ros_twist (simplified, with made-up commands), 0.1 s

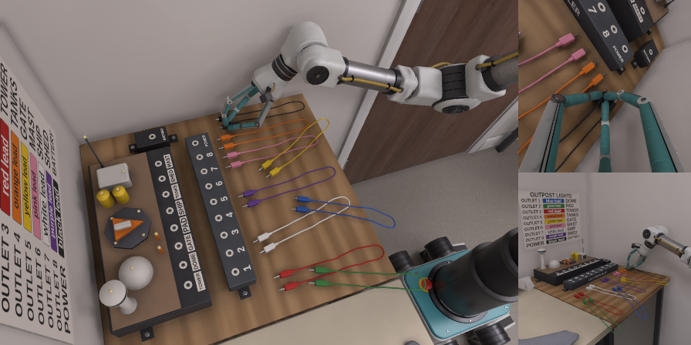R 599 -554 20, 62 -6 -78, 30 -90 31, 6, tips 0 -12 200, 4 2 199, -9 7 199. Base. Camera 756 39 802, -20 -47 -86, -95 32 5

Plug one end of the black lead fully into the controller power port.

twist: {linear: {x: 0.001, y: -0.001, z: 0.006}, angular: {x: 0.00, y: 0.00, z: 0.00}}
gripper: {position: 0.000}
thumb: {thumb_x: 0.000, thumb_y: 0.000, thumb_z: 0.000}
index: {index_x: 0.000, index_y: 0.000, index_z: 0.000}
middle: {middle_x: -0.011, middle_y: -0.006, middle_z: 0.001}
cmd_vel: {linear: {x: 0.000, y: 0.000}, angular: {z: 0.00}}
